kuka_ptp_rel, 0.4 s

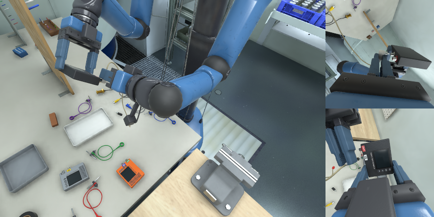R joints -11 13 126 14 -85 -69, 592 -67 392, 73 37 -57, 67 -24 71, 69. L joints -2 21 95 76 -98 -113, 537 -11 365, -5 -96 -27, 66 -24 71, 10. Torso joints 831. Base. Camera 752 329 715, -50 -32 -80, -60 80 5

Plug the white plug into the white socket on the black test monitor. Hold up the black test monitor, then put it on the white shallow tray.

R: GRIP(59.5)
L: GRIP(0.0)
